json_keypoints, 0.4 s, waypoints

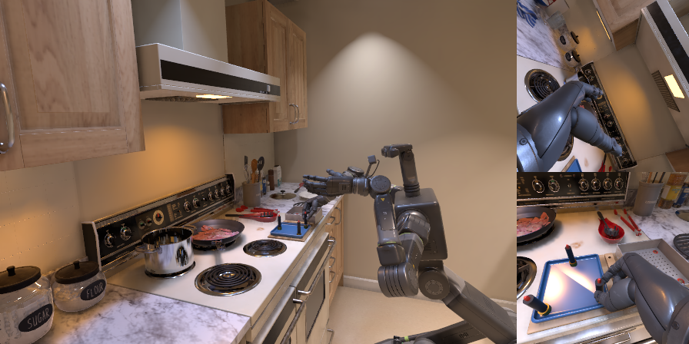R 542 19 69, 29 50 -82, 87 -50 0, 2, tips 15 34 124, 16 58 125, 7 45 63, -10 43 56, -22 42 51. L 395 373 355, 83 -53 17, -55 -83 11, 96, tips 15 12 123, 21 -106 124, 4 -106 125, -13 -107 122, -28 -104 102. Base. Camera 117 1536 567, 40 -90 -16, -91 -40 -4
{"right": {"points": [507.0, -40.1, 167.7, 532.1, 25.0, 69.5, 551.2, 13.9, 69.5], "thumb": [14.9, 34.4, 123.7], "index": [15.8, 58.3, 125.2], "middle": [6.7, 44.8, 62.5], "ring": [-9.7, 42.7, 55.5], "little": [-21.9, 42.0, 51.1]}, "left": {"points": [295.2, 436.0, 334.2, 363.3, 324.7, 361.3, 426.8, 420.9, 348.5], "thumb": [15.0, 12.0, 123.1], "index": [21.1, -105.6, 124.2], "middle": [4.0, -106.2, 125.3], "ring": [-12.6, -106.9, 121.5], "little": [-28.2, -104.4, 102.2]}, "base": [0.0, 0.0, 0.000]}

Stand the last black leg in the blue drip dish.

{"right": {"points": [506.8, -39.9, 164.5, 532.9, 24.7, 66.3, 550.2, 14.7, 66.3], "thumb": [20.3, 68.0, 106.9], "index": [22.7, 25.9, 107.5], "middle": [6.6, 44.8, 62.4], "ring": [-9.8, 42.9, 55.2], "little": [-21.4, 41.5, 51.6]}, "left": {"points": [295.2, 436.1, 334.1, 363.2, 324.8, 361.2, 426.8, 421.0, 348.6]}, "base": [-0.1, 0.0, 0.000]}
